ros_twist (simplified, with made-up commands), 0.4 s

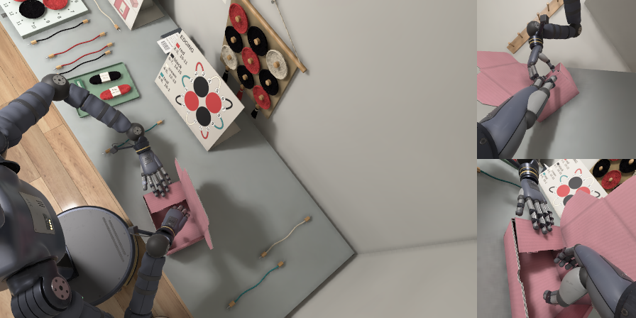R 458 -158 878, 10 -3 -99, 76 65 6, 60, tips 15 9 124, 21 84 125, 4 84 125, -13 85 122, -28 87 109. L 464 32 815, 4 -51 -86, 7 86 -50, 32, tips 56 -104 74, 27 -147 91, 4 -156 99, -18 -147 95, -40 -122 85. Camera 382 -348 2169, 31 21 -93, 85 -49 17

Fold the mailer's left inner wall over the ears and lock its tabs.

right_twist: {linear: {x: 0.000, y: 0.000, z: 0.000}, angular: {x: 0.00, y: 0.00, z: 0.00}}
right_gripper: {position: 0.059}
right_thumb: {thumb_x: 0.000, thumb_y: 0.000, thumb_z: 0.000}
right_index: {index_x: 0.000, index_y: 0.000, index_z: 0.000}
right_middle: {middle_x: 0.000, middle_y: 0.000, middle_z: 0.000}
right_ring: {ring_x: 0.000, ring_y: 0.000, ring_z: 0.000}
right_little: {little_x: 0.000, little_y: 0.000, little_z: 0.000}
left_twist: {linear: {x: 0.001, y: -0.007, z: 0.023}, angular: {x: -0.10, y: -0.03, z: 0.00}}
left_gripper: {position: 0.025}
left_thumb: {thumb_x: 0.000, thumb_y: 0.000, thumb_z: 0.000}
left_index: {index_x: -0.003, index_y: 0.006, index_z: 0.008}
left_middle: {middle_x: 0.000, middle_y: 0.004, middle_z: 0.004}
left_ring: {ring_x: 0.003, ring_y: 0.005, ring_z: 0.007}
left_little: {little_x: 0.000, little_y: 0.004, little_z: 0.006}
